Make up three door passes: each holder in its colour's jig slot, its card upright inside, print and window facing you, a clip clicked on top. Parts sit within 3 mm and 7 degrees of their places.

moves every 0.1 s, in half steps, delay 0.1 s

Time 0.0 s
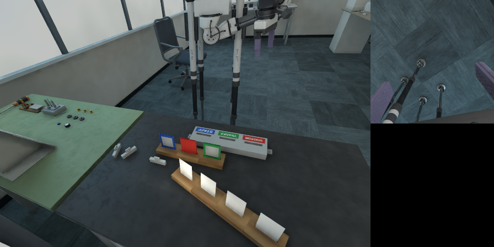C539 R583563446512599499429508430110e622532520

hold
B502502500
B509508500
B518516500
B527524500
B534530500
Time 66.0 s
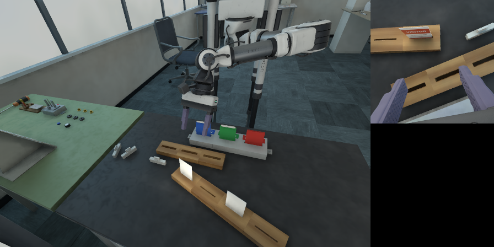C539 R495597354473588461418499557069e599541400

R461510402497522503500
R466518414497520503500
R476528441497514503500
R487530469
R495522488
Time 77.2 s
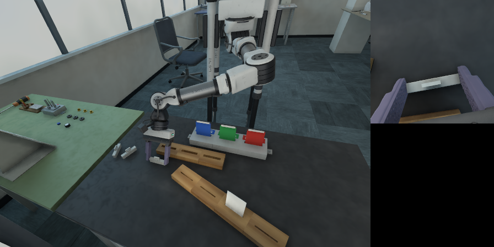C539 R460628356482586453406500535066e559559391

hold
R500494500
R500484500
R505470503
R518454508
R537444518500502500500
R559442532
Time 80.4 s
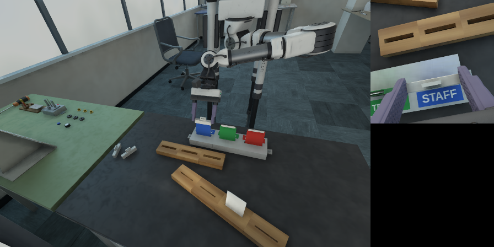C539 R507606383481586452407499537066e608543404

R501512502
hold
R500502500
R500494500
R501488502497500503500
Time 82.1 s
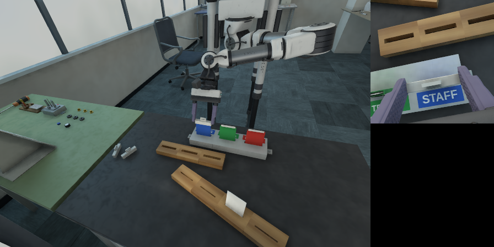C539 R507607383481586452407499537066e608543404

hold
R500502500500500500515
hold
hold
hold
hold
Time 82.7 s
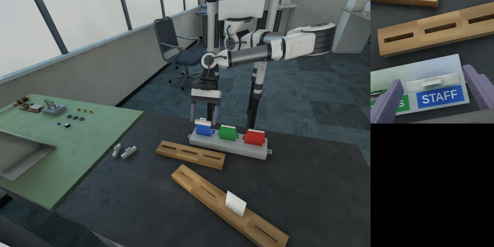C539 R507607383481586452407499537081e609543404

hold
R500488500
R500466500
R483450499500506500500
R454446495500518500500
R424462491500528500500
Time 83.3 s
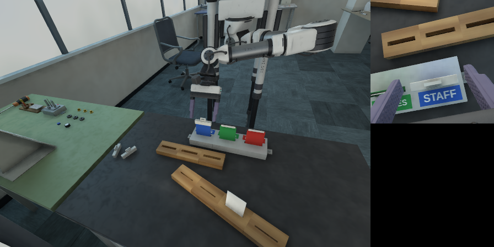C539 R505599383479586453408499539081e607539404

R406488488500534500500
R396508489500540500500e433508468
R394516490500540500500
R394516490500540503500
R394518490500540503500
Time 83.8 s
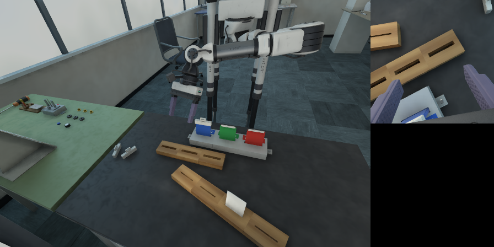C539 R480598381466586462425500567081e589542396

R394520490500540503500
R394520490498540501500
R394520490498542501500
R394518490500542503500
R396518492500540503500
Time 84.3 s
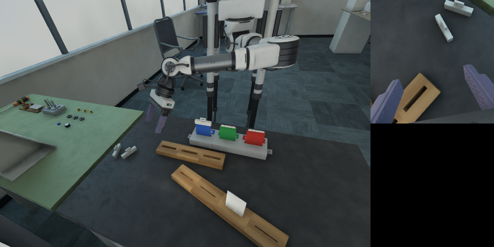C539 R453603378454585477454500589081e569549391

R397518491498540501500
R397520491498540501500
R397520491500540503500
R400528491500538503500
R406538491498536501500
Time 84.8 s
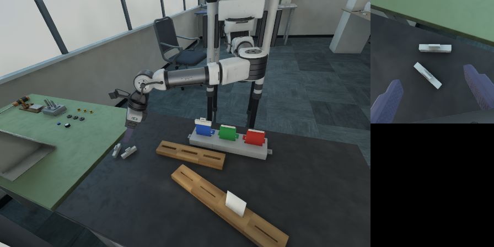C539 R426608376448585495489499599081e544558393

R427546494498528501500
R458544497498518501500
R483532496
R496516498
hold
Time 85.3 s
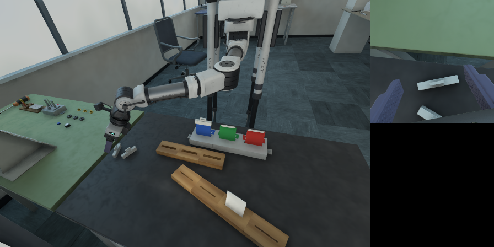C539 R413618375447585503507500600081e532565397

hold
hold
R501514502
R502526506500502500500
R502538506
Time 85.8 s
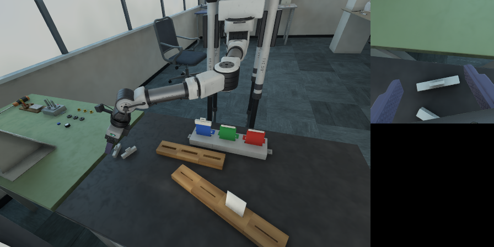C539 R413621376447585503507500600081e532566397

R501538502
R500536500
R500530500
R501520502
hold
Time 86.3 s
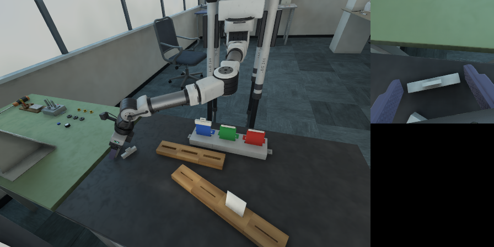C539 R413629376447585504507500600081e532571397

hold
hold
R500498500500500500477
hold
hold
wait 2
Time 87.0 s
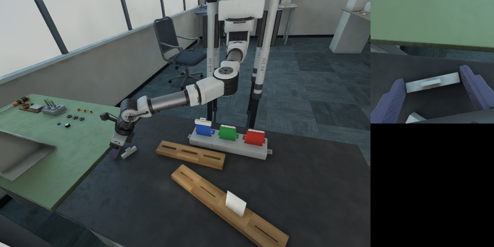C539 R413629376447585504507500600067e532570397

hold
R500496500
R500486500
R507470499500496500500
R523454499500492500500
R547448497500486500500
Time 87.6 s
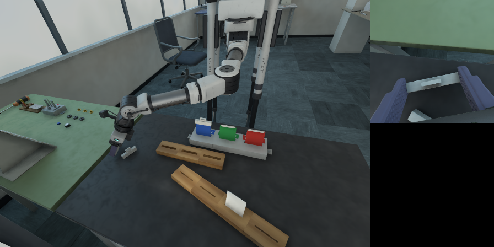C539 R415623376447585502504500600066e535567396

R575452496500478500500
R595462495502470499500
R605470494502468499500
R607476496502468499500
R608478494502466499500
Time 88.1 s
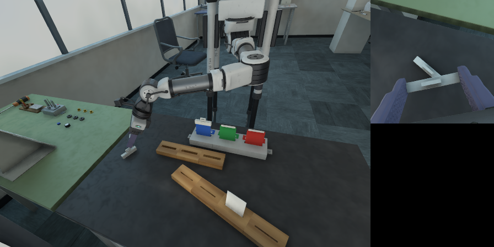C539 R439613375448585489480500598066e560557391

R608478494502466499500
R608478494502466499500
R610478496500466500500
R610478496500466500500
R608476494502466499500
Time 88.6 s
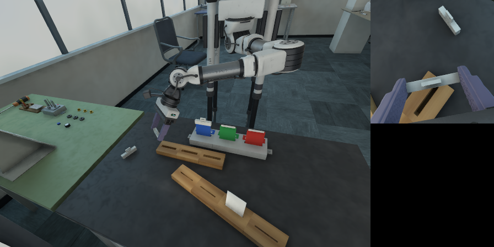C539 R467607373453584474451500587066e585550394

R607476496502466499500
R608478494502466499500
R610478496502466499500
R610476496502466499500
R610476496499468498500
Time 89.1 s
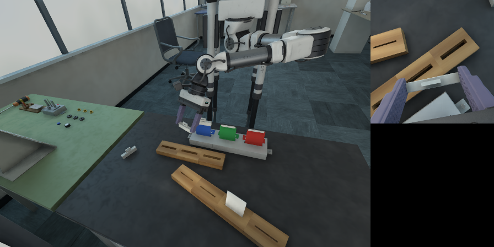C539 R495601372463585462427499568066e607544404

R611478494500468500500
R611478494502466499500
R607486496502466499500
R600498496502468499500
R580514498500476500500
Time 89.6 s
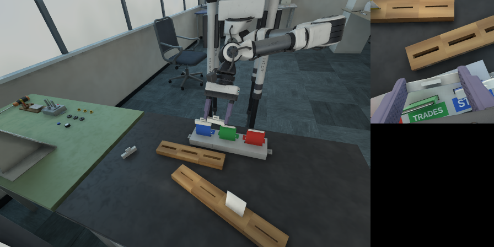C539 R523597371476585453410499544066e626540419

R546526498499486498500
R518526500
R504514499502498499500
hold
R500500500500500500500
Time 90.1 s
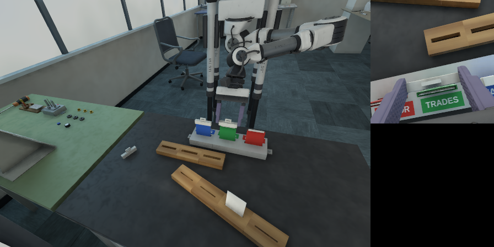C539 R529601371480585452408500538066e629542422

hold
hold
R502504506
R505506512
R506508516
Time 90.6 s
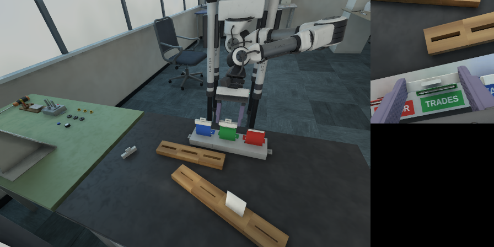C539 R530602372480585452408500538066e630543422

R506508513
R502512509
R500516503
R500518500
R500518500
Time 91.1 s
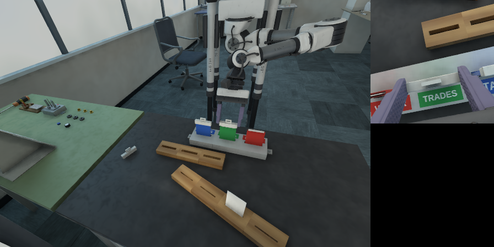C539 R531605374480585452408500538066e631544423

R500516500
R500512500
R500512500
R500510500
R500502500
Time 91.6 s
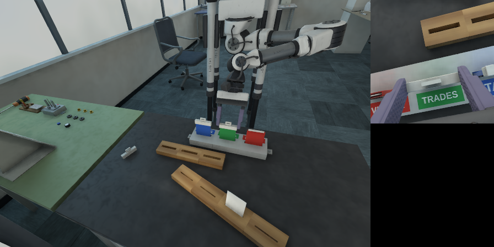C539 R530607374479585451408500538066e631546423

R500492500
R503486503496498501500
R502484506491500502500
R501490504494500502500
R501496502
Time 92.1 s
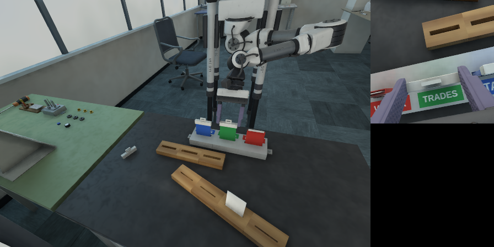C539 R531604375479583448408500538066e632545424

hold
hold
R497506497504500499500
R498512494507500496500
R499514496
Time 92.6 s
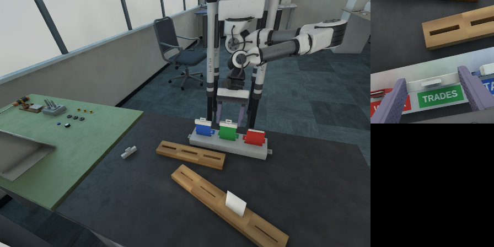C539 R531605374479584450407500538066e631545423

R499510498
R500506500
hold
hold
R500502500502500499515
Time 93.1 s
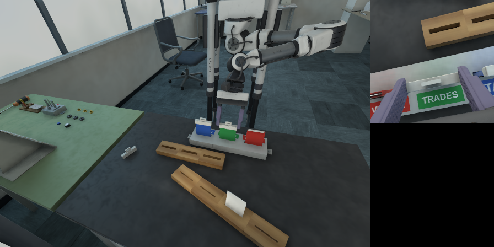C539 R531607374480585451407500538066e631546423

hold
hold
hold
hold
hold
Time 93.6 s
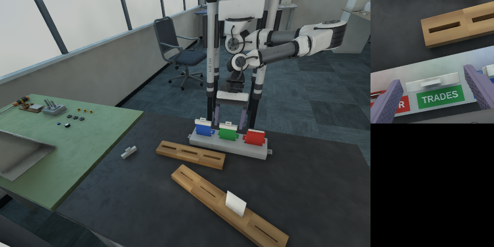C539 R531607374480585451407500538081e630546422

R500488500
R500466500
R489446499500506500500
R469434498500516500500
R448444497500526500500
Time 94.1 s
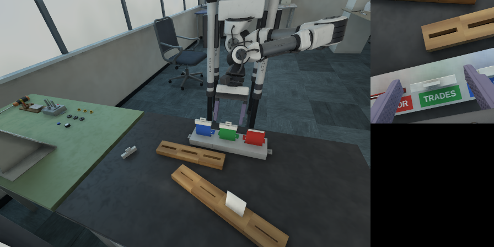C539 R528597374478585452409500543081e629541422

R435466498500534500500
R426488497500538500500
R425498496500538500500
R425506498501538502500
R425510498501540502500
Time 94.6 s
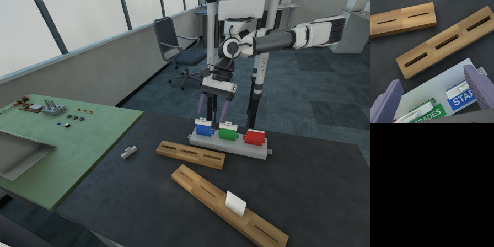C539 R509593373464585462428500569081e620541413

R425512498498540501500
R428514499498538501500
R428516499500538500500
R426516500500538500500
R426516500500540500500
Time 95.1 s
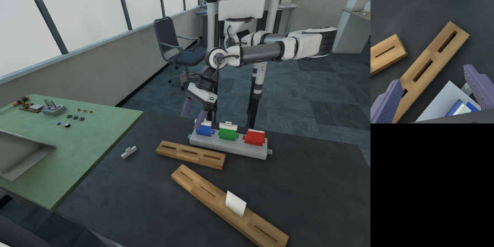C539 R490597373453585477456500590081e607547403

R428516499501540502500
R428514499501538502500
R428514499498538501500
R429514500498538501500
R429514500500538500500
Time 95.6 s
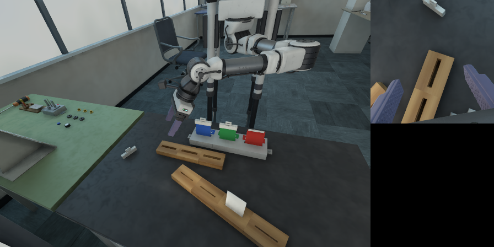C539 R471601373448585495490500600081e591554395

R429514500500538500500
R429516500500540500500
R431516499498540501500
R431514499498538501500
R431514499500538500500
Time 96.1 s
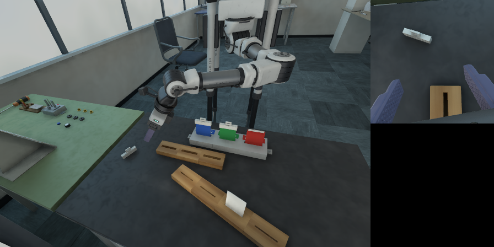C539 R453605373449585513525500597081e570560391

R429514500500538500500
R431516499500538500500
R431518499498538501500
R433524499498538501500
R436534499498536501500
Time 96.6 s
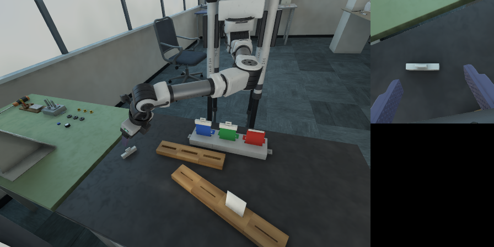C539 R435610373457585530557500582081e543564393

R450540500500528500500
R470542499500516500500
R487530498498508501500
R496514498498502501500
hold
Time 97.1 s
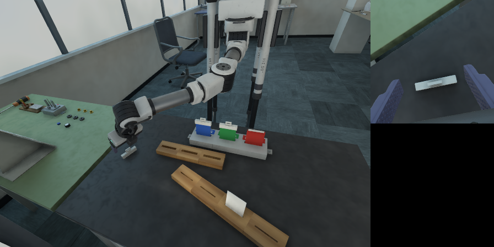C539 R428618373462585536569500573081e528567398

hold
hold
R500514500
R500526500
R501536502
R501538502
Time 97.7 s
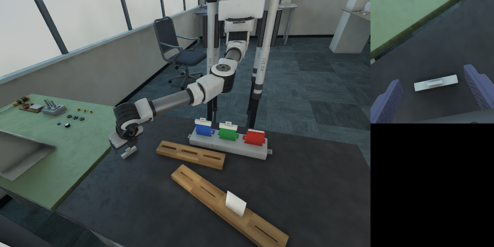C539 R428622373462585536568500573081e528569398

R500536500
R499530498
R500518500
hold
hold
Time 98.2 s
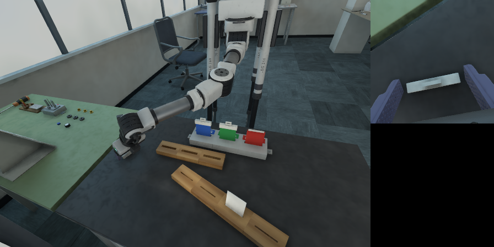C539 R428629373462585536568500573081e528572399

hold
R500500500500498500477
hold
R500500500500500500500
hold
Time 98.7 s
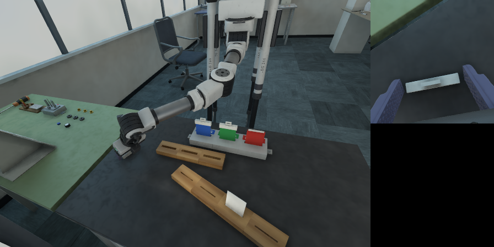C539 R428629373461585535568500573067e528572399

hold
hold
R500494500
R500486500
R507470499500496500500
R524452498500490500500
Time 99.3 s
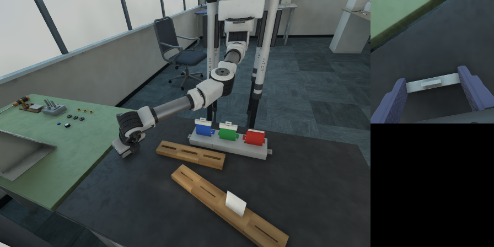C539 R428626373461585535567500574066e529571398

R547446494500480500490
R569454494500470500500
R581468494502462499500
R586476493503460500500
R586482493503462500500
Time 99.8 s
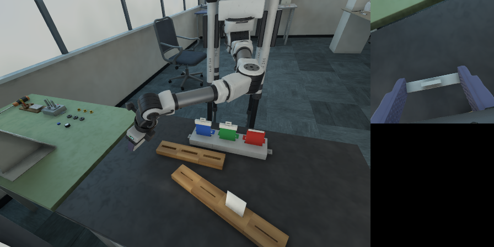C539 R445615371453585523545501590066e557567391

R586482493502462499500
R586484493502462499500
R587484491500460500500
R587484491500460500500
R587482491502462499500
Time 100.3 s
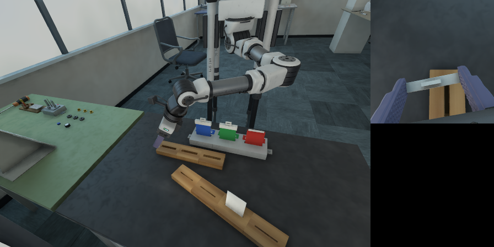C539 R468610369447585505510501599066e585562394

R586482493502462499500
R587482491502462499500
R587484491500460500500
R590484491500460500500
R589482493500462500500
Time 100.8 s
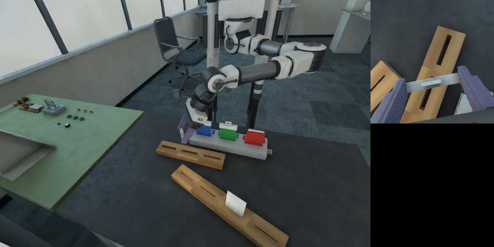C539 R491606367449585487475500597066e607555403

R589482493502462499500
R589482493502460499500
R590482491499460498500
R590482491499462498500
R590484491502462499500
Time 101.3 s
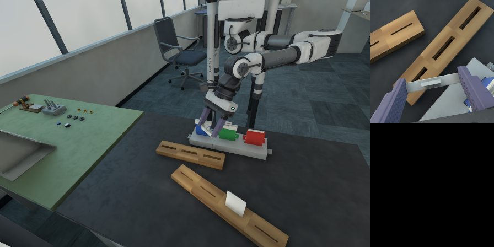C539 R514601365457585470443500582066e624549416

R590484491502460499500
R591482493500460500500
R590482494500460500500
R590484494500462500500
R589492493502462499500
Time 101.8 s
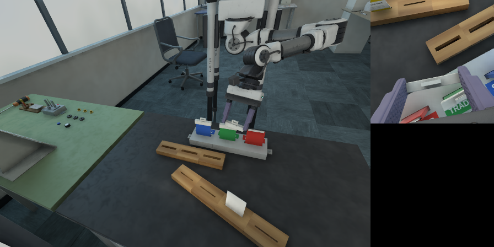C539 R538596363470585457418500557066e636544430

R585502495502464499500
R570516496500470500500
R544528496500482500500
R520528499500492500500
hold
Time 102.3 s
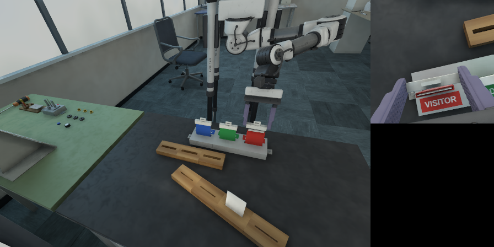C539 R553600362479585452408499538066e641545439

R501504502499498498500
R500500500
hold
hold
R502504506
